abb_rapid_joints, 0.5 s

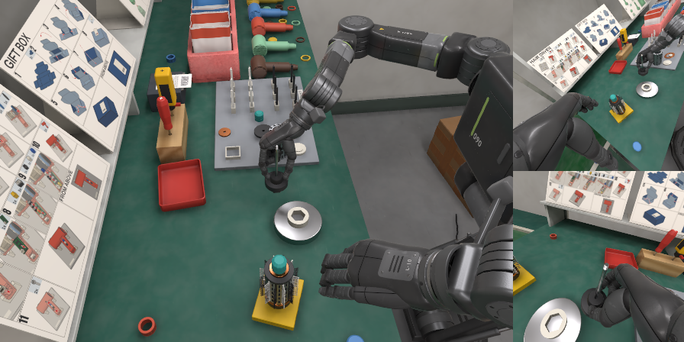R joints 86 39 -84 106 -125 62 -93, 534 -55 110, 4 43 -90, 100 -8 1, 16, tips 15 25 124, 15 67 125, 7 45 63, -10 43 56, -22 42 51. L joints 94 64 -45 88 101 -100 3, 436 351 334, -9 -15 -98, -86 50 0, 96, tips 15 12 123, 21 -106 124, 4 -106 125, -13 -107 122, -28 -104 102. Torso joints 321. Base. Camera 594 593 840, -1 -67 -74, -100 6 -3
T_ROB_R: MoveAbsJ [86.1,39.2,-83.9,106.2,-124.7,61.8,-92.9], vmax, fine, tool0;
T_ROB_R: g_MoveTo 16.0;
T_ROB_R: Set_thumb [15.3,24.8,124.4];
T_ROB_R: Set_index [14.7,66.8,125.4];
T_ROB_R: Set_middle [6.6,44.8,62.8];
T_ROB_R: Set_ring [-10.0,42.7,56.1];
T_ROB_R: Set_little [-21.9,41.7,51.0];
T_ROB_L: MoveAbsJ [93.9,63.8,-45.3,87.7,101.2,-100.3,3.4], vmax, fine, tool0;
T_ROB_L: g_MoveTo 96.0;
T_ROB_L: Set_thumb [15.1,12.0,123.1];
T_ROB_L: Set_index [21.1,-105.7,124.2];
T_ROB_L: Set_middle [4.0,-106.2,125.3];
T_ROB_L: Set_ring [-12.5,-106.9,121.5];
T_ROB_L: Set_little [-28.1,-104.4,102.2];
Set_torso [321.4];
Set_base [0.0,0.0,0.0];

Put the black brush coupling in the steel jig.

T_ROB_R: MoveAbsJ [85.7,30.2,-84.7,111.3,-131.3,69.9,-80.5], vmax, fine, tool0;
T_ROB_R: g_MoveTo 0.9;
T_ROB_R: Set_thumb [17.3,45.7,118.4];
T_ROB_R: Set_index [18.1,46.2,118.6];
T_ROB_R: Set_middle [6.6,44.5,63.5];
T_ROB_R: Set_ring [-10.3,42.2,56.4];
T_ROB_R: Set_little [-21.5,41.6,51.1];
T_ROB_L: MoveAbsJ [93.9,63.7,-45.3,87.8,101.2,-100.3,3.6], vmax, fine, tool0;
Set_base [0.0,-0.1,0.0];
